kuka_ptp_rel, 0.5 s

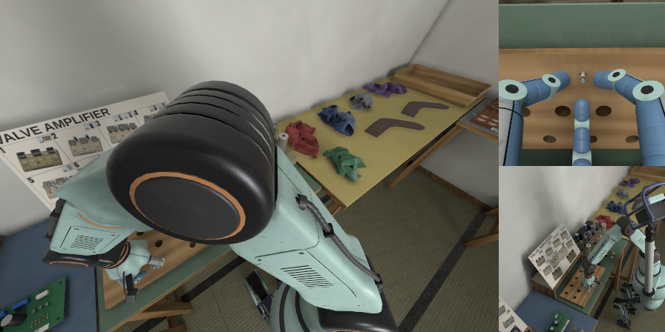R joints -52 24 105 -12 45 0, 277 379 59, 0 -1 -100, 49 87 0, 29, tips 0 -23 146, 19 11 147, -19 11 146. Torso joints 184. Base. Camera 43 170 629, 55 -34 -77, -52 -85 0

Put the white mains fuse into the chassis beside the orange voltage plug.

PTP_REL {A1 0.23, A2 1.50, A3 0.77, A4 -0.15, A5 -2.25, A6 -0.03}
GRIP(11.6)
SET_thumb({thumb_x 0.0, thumb_y 6.2, thumb_z 0.0})
SET_index({index_x -7.1, index_y -4.2, index_z 0.1})
SET_middle({middle_x 4.7, middle_y -2.4, middle_z 0.1})
